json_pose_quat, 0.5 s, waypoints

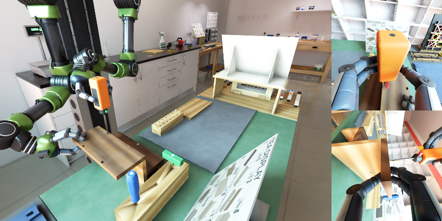R 367 -320 142, 60 80 1, 0 -1 100, 8, tips 0 -12 144, 12 13 146, -12 13 145. L 411 -238 303, 92 -6 -40, -6 -100 1, 35, tips 0 28 145, 12 -25 144, -12 -24 145. Base. Camera 932 -538 534, -55 70 -46, 79 61 -1
{"right": {"position": [0.367, -0.320, 0.142], "rotation": [0.224, 0.226, 0.668, 0.673], "gripper": 0.008, "thumb": [0.000, -0.012, 0.144], "index": [0.012, 0.013, 0.146], "middle": [-0.012, 0.013, 0.145]}, "left": {"position": [0.411, -0.238, 0.303], "rotation": [0.018, 0.836, -0.022, 0.548], "gripper": 0.035, "thumb": [0.000, 0.028, 0.145], "index": [0.012, -0.025, 0.144], "middle": [-0.012, -0.024, 0.145]}, "base": [0.000, 0.000, 0.000]}

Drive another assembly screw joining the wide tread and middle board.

{"right": {"position": [0.368, -0.321, 0.142], "rotation": [0.224, 0.226, 0.669, 0.672], "gripper": 0.000, "thumb": [0.000, 0.023, 0.121], "index": [0.012, -0.022, 0.124], "middle": [-0.012, -0.020, 0.125]}, "left": {"position": [0.411, -0.239, 0.296], "rotation": [0.024, 0.838, -0.039, 0.544], "gripper": 0.020, "thumb": [0.000, -0.017, 0.117], "index": [0.012, 0.006, 0.134], "middle": [-0.012, 0.005, 0.135]}}
